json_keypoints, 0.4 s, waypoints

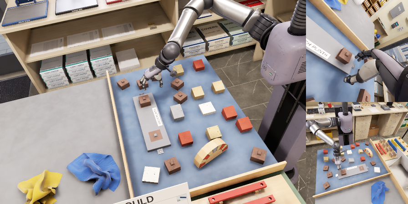R 572 -180 92, 0 0 -100, 98 -20 0, 62, tips 13 2 105, 20 76 105, 5 76 105, -8 34 54. Base. Camera 699 637 868, -10 -68 -73, -96 25 -10
{"arm": {"points": [572.0, -180.0, 211.5, 531.9, -171.6, 91.5, 612.2, -187.7, 91.5], "thumb": [12.7, 1.7, 104.6], "index": [20.1, 76.1, 105.2], "middle": [5.4, 76.3, 105.3], "ring": [-8.1, 33.8, 54.4]}, "base": [0.0, 0.0, 0.000]}

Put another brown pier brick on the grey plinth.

{"arm": {"points": [486.7, -212.8, 212.1, 457.5, -186.9, 91.9, 517.2, -239.2, 92.4], "thumb": [12.7, 3.1, 104.6], "index": [20.1, 75.0, 105.2], "middle": [5.4, 75.2, 105.3], "ring": [-8.1, 33.8, 55.2]}, "base": [-0.2, 0.0, 0.000]}
